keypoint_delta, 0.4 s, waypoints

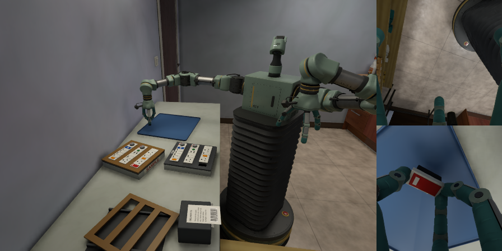R -282 584 1342, -1 100 0, -19 0 98, 28, tips 0 -48 148, 6 7 145, -6 7 144. L 427 363 717, 0 100 0, -70 0 72, 142, tips 0 82 147, 71 -41 147, -71 -41 147. Base. Camera 658, -1 43 90, 100 1 0

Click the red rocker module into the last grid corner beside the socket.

R592477373478500518517500487t500522496i489489491m509490493 L500500500500500499500501499 B500500500
